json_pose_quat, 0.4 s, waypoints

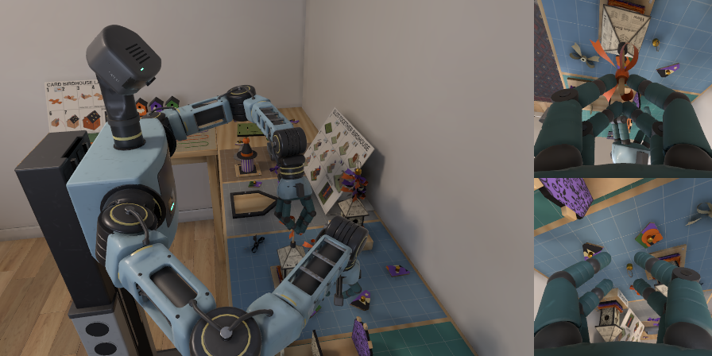R 492 -192 991, 11 30 -95, -94 33 0, 24, tips 19 -21 131, 19 20 131, -19 21 131, -19 -21 131. L 430 -49 1067, 5 -30 -95, 98 18 -1, 9, tips 19 11 130, 19 -14 130, -19 -6 130, -19 5 130. Base. Camera 248 -726 1636, 13 85 -52, 99 -16 -1
{"right": {"position": [0.492, -0.192, 0.991], "rotation": [0.131, -0.570, 0.806, 0.091], "gripper": 0.024, "thumb": [0.019, -0.021, 0.131], "index": [0.019, 0.020, 0.131], "middle": [-0.019, 0.021, 0.131], "ring": [-0.019, -0.021, 0.131]}, "left": {"position": [0.430, -0.049, 1.067], "rotation": [0.114, 0.631, 0.761, -0.100], "gripper": 0.009, "thumb": [0.019, 0.011, 0.130], "index": [0.019, -0.014, 0.130], "middle": [-0.019, -0.006, 0.130], "ring": [-0.019, 0.005, 0.130]}, "base": [0.000, 0.000, 0.000]}

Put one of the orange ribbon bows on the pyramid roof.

{"right": {"gripper": 0.025, "thumb": [0.019, -0.020, 0.131], "middle": [-0.019, 0.020, 0.131], "ring": [-0.019, -0.020, 0.131]}, "left": {"position": [0.430, -0.049, 1.019], "gripper": 0.000, "thumb": [0.019, 0.005, 0.127], "index": [0.019, -0.003, 0.125], "middle": [-0.019, 0.005, 0.124], "ring": [-0.019, -0.005, 0.125]}}
